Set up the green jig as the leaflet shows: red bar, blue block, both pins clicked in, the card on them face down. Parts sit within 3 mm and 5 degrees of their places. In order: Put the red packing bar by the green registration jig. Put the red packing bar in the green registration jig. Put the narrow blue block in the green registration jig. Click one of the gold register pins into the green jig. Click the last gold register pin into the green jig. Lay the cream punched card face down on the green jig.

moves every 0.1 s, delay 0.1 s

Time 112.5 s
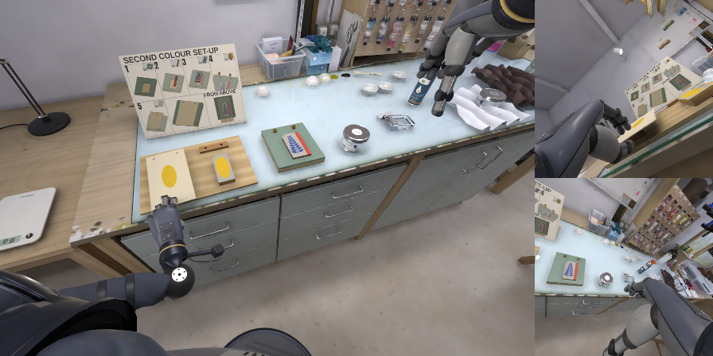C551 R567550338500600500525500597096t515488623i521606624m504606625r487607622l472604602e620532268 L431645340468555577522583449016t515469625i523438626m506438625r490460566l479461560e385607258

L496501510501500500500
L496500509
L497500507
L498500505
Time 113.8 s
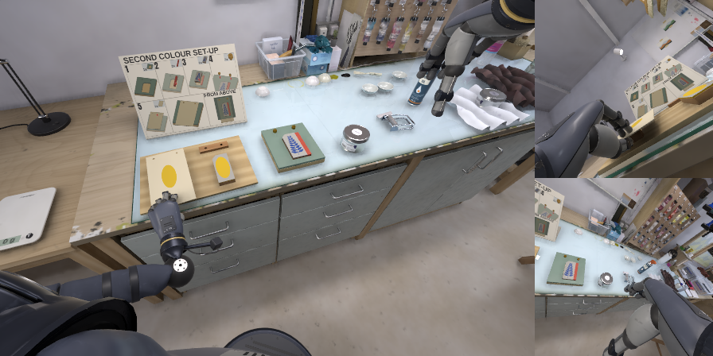C551 R567550338500600500525500597096t515488623i521606624m504606625r487607622l472604602e620533268 L429646345467554578521584450005t515464625i524444626m506443626r490460566l479461560e385607260

Lt502485494i498507497m499506496r500500497l501500497
Lt502481493i498510496m499509496
L500498500501500500500r500500497l501500497
L500493499503500501500t502484494m500509496r500500497l501500497
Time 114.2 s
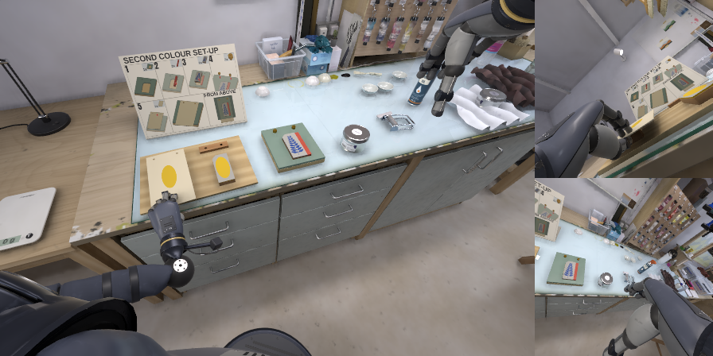C551 R567550338500600500525500597096t515488623i521606624m504606625r487607622l472604602e620533268 L429646345467554578521584451002t515461624i524445625m506443625r490460564l479461557e385607259

L500487499506500503500r500500497
L500480499510500505500m500509495r500500497l500500498
L501474498513500506500m499508496r500500497l500500498
L501471496515500506500
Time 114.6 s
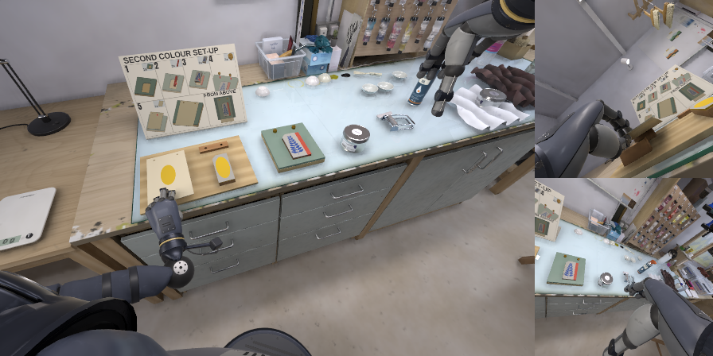C551 R567550338500600500525500597096t515488623i521606624m504606625r487607622l472604602e620533268 L429636344464539585515592464000t515458623i524446625m507446624r490460560l479461554e385607259

L503468493516500506500r500499498l500499498
L505465489517500507500e498497504
L505465488515500506500
L504469490512500505500i498508497r499499499l500499499
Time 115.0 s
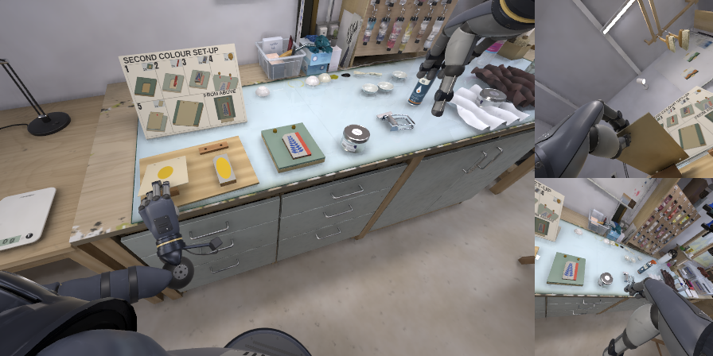C551 R567550338500600500525500597096t515488623i521606624m504606625r487607622l472604602e620533267 L430622341462517591506599485000t515457623i524446625m506446624r491459558l479460552e385606260

L503478493509500504500e500501495
L501488497e501503492
L500495499t502489496i498509496r500499499l500499499e501502494
L500498500501500500500
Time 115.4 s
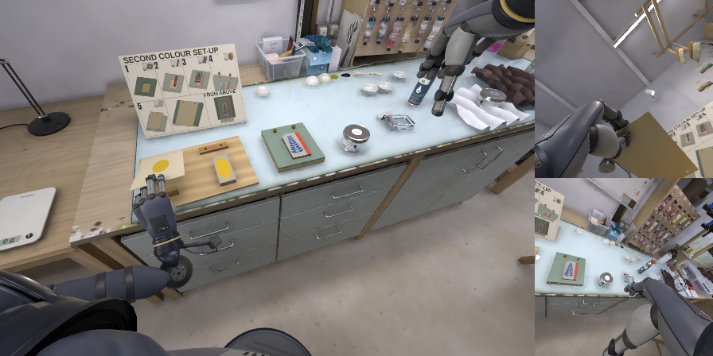C551 R567550338500600500525500597096t515488623i521606624m504606625r487607622l472604602e620532268 L431614339461506592502600495000t515457623i523446625m506445625r490458557l478459551e384605258

hold
hold
L503498502499500503500
L507496503498500506500
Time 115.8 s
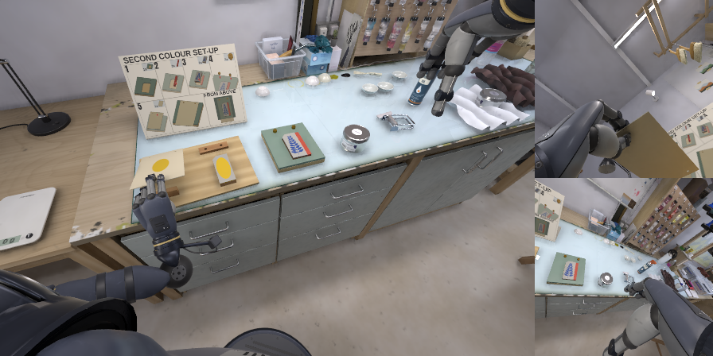C551 R567550338500600500525500597096t515488623i521606624m504606625r487607622l472604602e620532268 L431613339461505592501600495000t515458623i523446625m506445625r490458556l478458551e384606258

L512492505496501510500
L517489507494501513500
L519489508493501516500
L520489508493501517500
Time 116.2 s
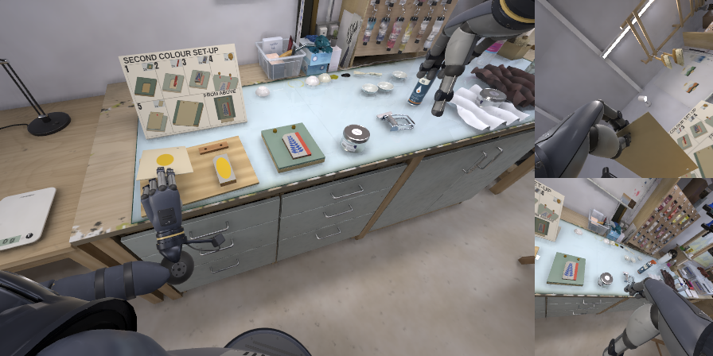C551 R567550338500600500525500597096t515488623i521606624m504606625r487607622l472604602e620532268 L438609342461505592481597486000t515458623i523446625m506445625r490458556l478458551e383604261

L521488508494501517500
L521488508494502517500
L520489509493502517500
L520490508493501517500
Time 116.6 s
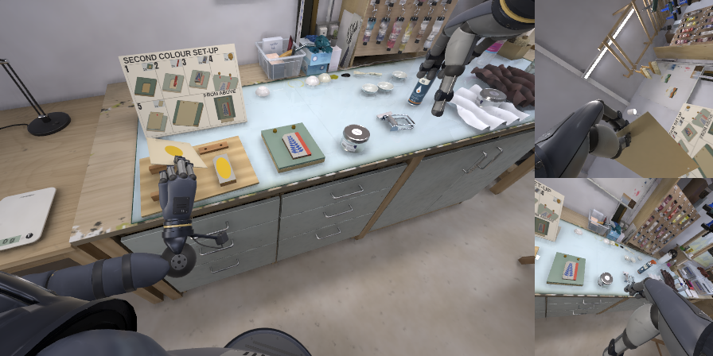C551 R567550338500600500525500597096t515488623i521606624m504606625r487607622l472604602e620533268 L448604346461505592456587477000t515458623i523446625m506445625r490458556l478458551e383603264

L521490508493501517500
L521490508493502517500
L520490509494502517500
L520492509494501517500e504499514
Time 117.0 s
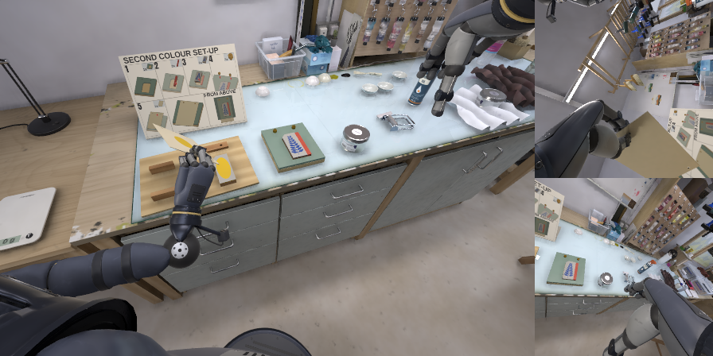C551 R567550338500600500525500597096t515488623i521606624m504606625r487607622l472604602e620533268 L456600349461504592438572470000t515458623i523446625m506445625r490458556l478458551e384603267

L521493508493501517500
L521493508493502517500t501489496m500508496r500499500
L520494508494502517500
L520495508494501517500
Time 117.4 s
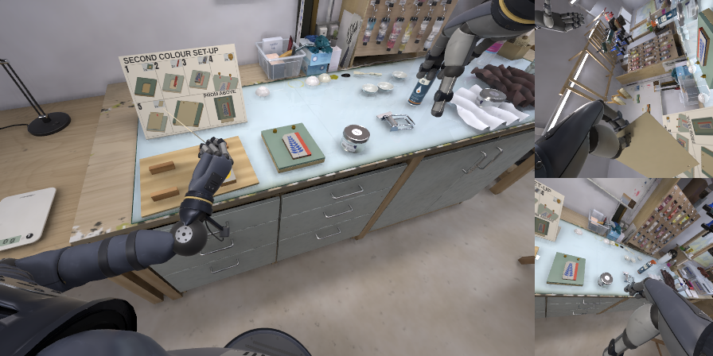C551 R567550338500600500525500597096t515488623i521606624m504606625r487607622l472604602e620533268 L466597354462503592419547465000t515458623i523447625m507446625r490457556l478458551e388604275

L520496509493501517500
L521497509493501517500
L521498508494502518500
L520499508494502518500
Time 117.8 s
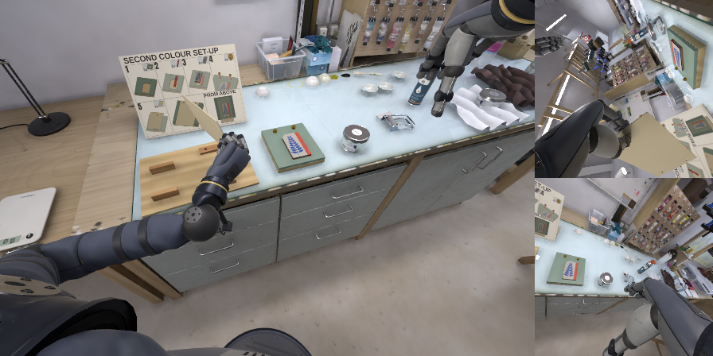C551 R567550338500600500525500597096t515488623i521606624m504606625r487607622l472604602e620533268 L474596357462503592411524462000t515458623i523447625m507446625r490457556l478458551e393606282

L520499508493501517500
L520500508493501517500e521499526
L520501509494501517500e521497526
L519502508494501516500
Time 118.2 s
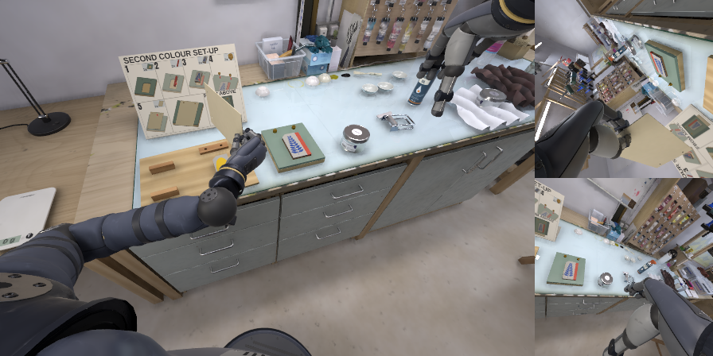C551 R567550338500600500525500597096t515488623i521606624m504606625r487607622l472604602e620533268 L484596361463502593408492463000t515458623i523447624m507446625r490457556l478458551e404606295

L512501505496501510500
L504500501
hold
hold
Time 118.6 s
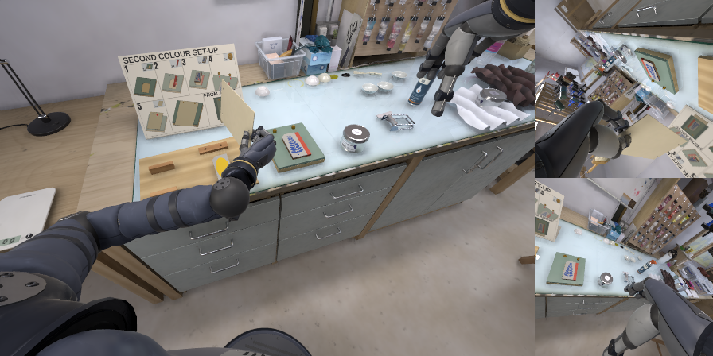C551 R567550338500600500525500597096t515488623i521606624m504606625r487607622l472604602e620532268 L487596363463502593408482464000t515458623i523447624m507446624r490457556l478458551e407606298

hold
hold
L509502504497500507500
L518505508495501515500
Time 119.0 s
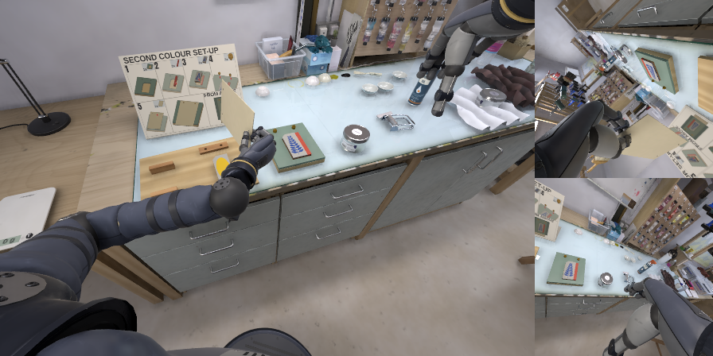C551 R567550338500600500525500597096t515488623i521606624m504606625r487607622l472604602e620533268 L488596363463502593409481464000t515458623i523447624m507446624r490457556l478458551e407606298

L521506509494501518500
L521507508493501517500
L521507508494501517500
L520508508494501517500
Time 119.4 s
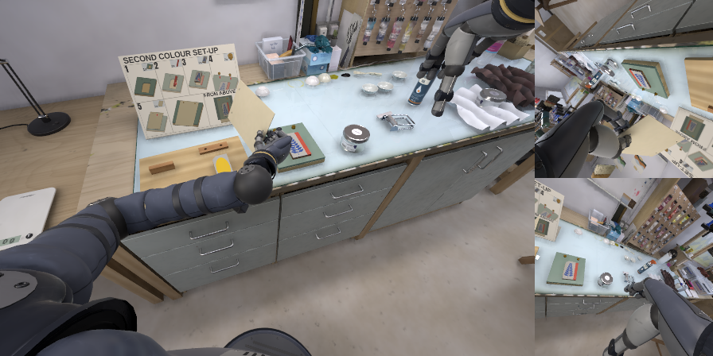C551 R567550338500600500525500597096t515488623i521606624m504606625r487607622l472604602e620532268 L498600367464501593418451469000t515458623i523447624m507446624r490457556l478458551e421605308

L520509508494501517500
L521509508494501517500
L521511508493501517500
L520511509493501517500
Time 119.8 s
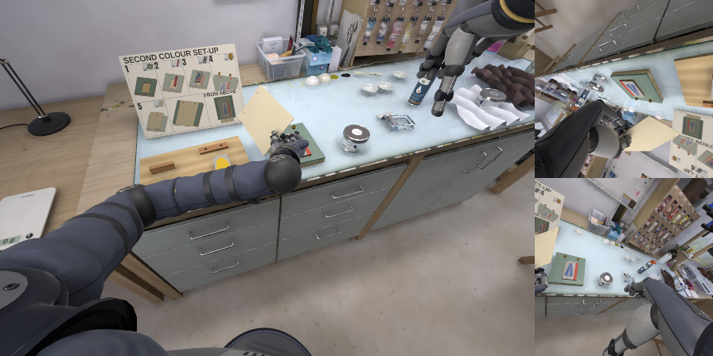C551 R567550338500600500525500597096t515488623i521606624m504606625r487607622l472604602e620533268 L507604371465500594434429476000t515459623i523447624m507446624r490457556l478458551e435602314

L520512509494501517500i499507498m499508496
L521512508494501517500
L521513508494501517500
L520514508494501517500
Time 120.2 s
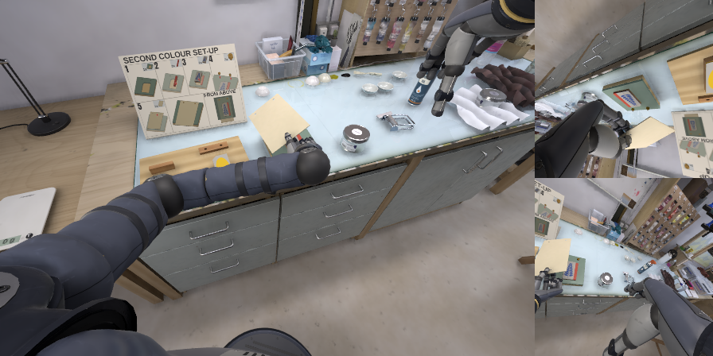C551 R567550338500600500525500597096t515488623i521606624m504606625r487607622l472604602e620533268 L516609375466500594453413483000t515459623i524447625m507447624r490457556l478458551e445599317

L520514508494502517500
L520514508494502517500
L520514508494501517500
L520514508494501517500
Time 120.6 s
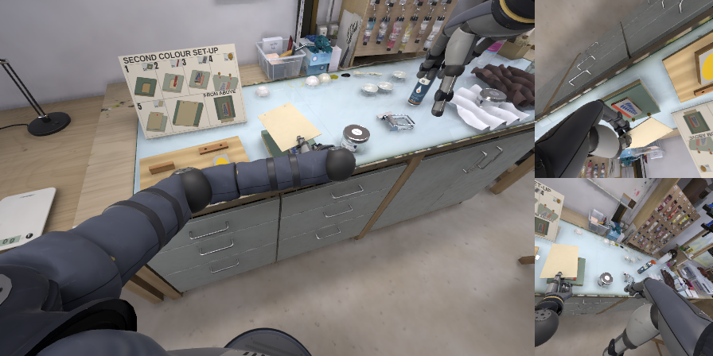C551 R567550338500600500525500597096t515488623i521606624m504606625r487607622l472604602e620532268 L525616379468500595478403492000t515459623i524448625m507447624r490457556l478458551e459595318

L518515507495501515500
L515515505496501511500e527489496
L509515503497501507500e517489499
L503513502499501503500e509493501
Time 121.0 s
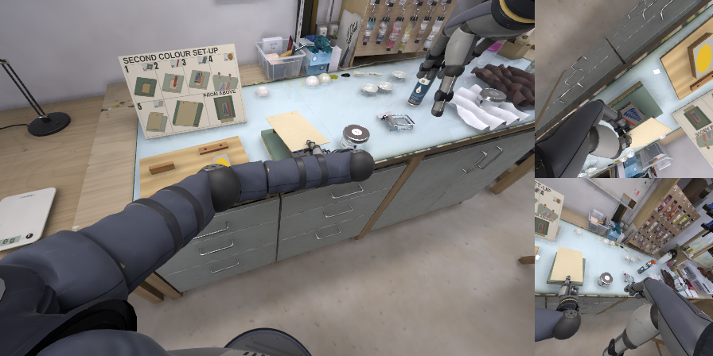C551 R567550338500600500525500597096t515488623i521606624m504606625r487607622l472604602e620533268 L532623382469500595499400499000t515459623i524448625m507447624r490457556l478458551e476590317

L500510500e503495502
L500505500e501496502
Le500499501
L500501499
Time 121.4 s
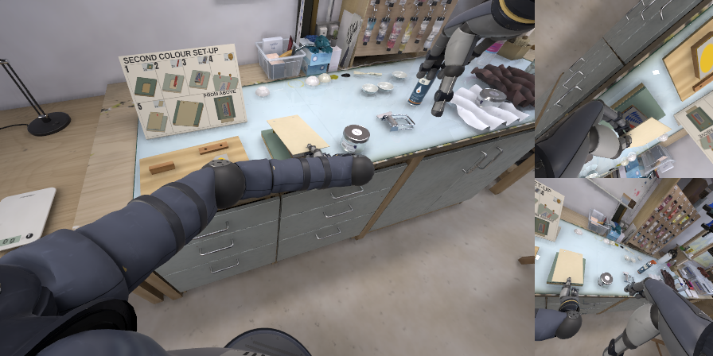C551 R567550338500600500525500597096t515488623i521606624m504606625r487607622l472604602e620533268 L533626382469500595500400499000t515459623i524448625m507447624r490457556l478458551e477588317

hold
hold
hold
L499503501
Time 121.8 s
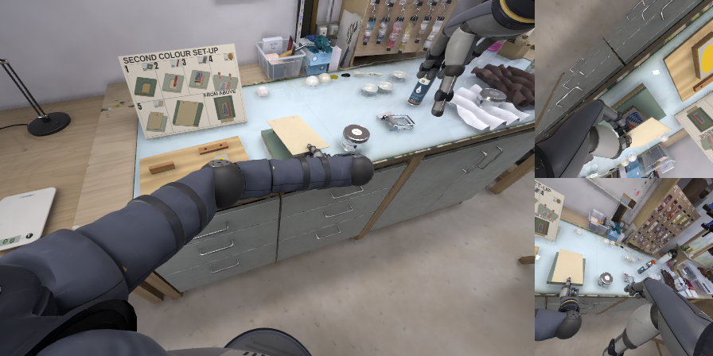C551 R567550338500600500525500597096t515488623i521606624m504606625r487607622l472604602e620533268 L533626382469500595500400500000t515459623i524448625m507447624r490457556l478458551e477588317

L499506503499500499500
L499508504499501498500
L498510504499502498500
L497511505499502498500
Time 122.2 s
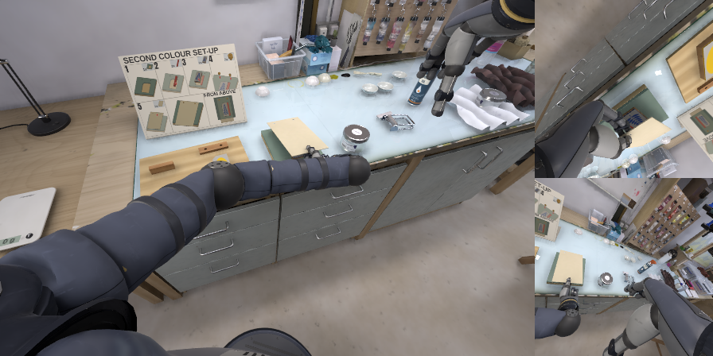C551 R567550338500600500525500597096t515488623i521606624m504606625r487607622l472604602e620533268 L532630383471502596498400501000t515459623i524448625m507447624r490457556l478458551e476590317

L497510505499502498500
L499507503t502486495m499506497
L500504501
hold
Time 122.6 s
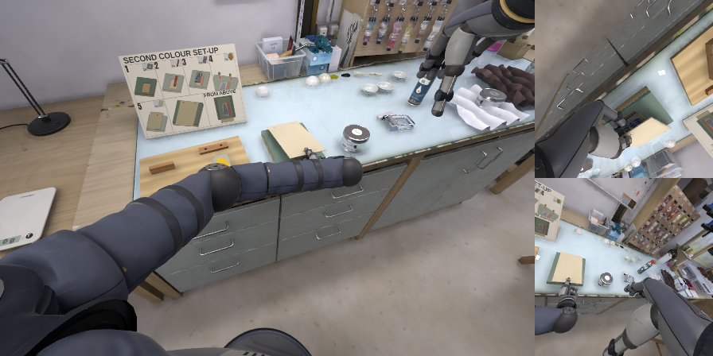C551 R567550338500600500525500597096t515488623i521606624m504606625r487607622l472604602e620533268 L531633385472503596496400502000t515459624i524447625m506447624r490457556l478458551e475591317

L500501499
hold
hold
hold
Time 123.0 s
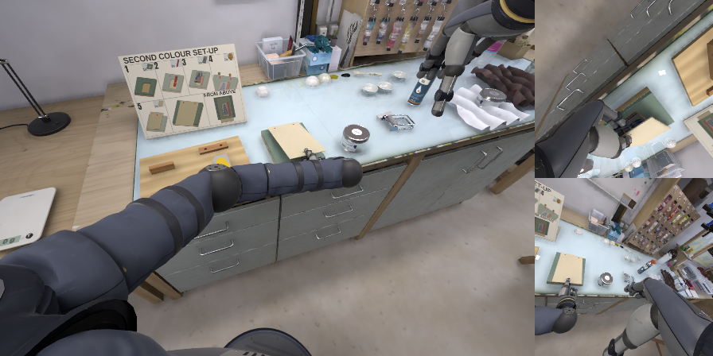C551 R567550338500600500525500597096t515488623i521606624m504606625r487607622l472604602e620533268 L531634385472503596496400502000t515459624i524447625m506447624r490457556l478458551e475591316

L500501500500500499500
L500502500
L500504500
L500506500
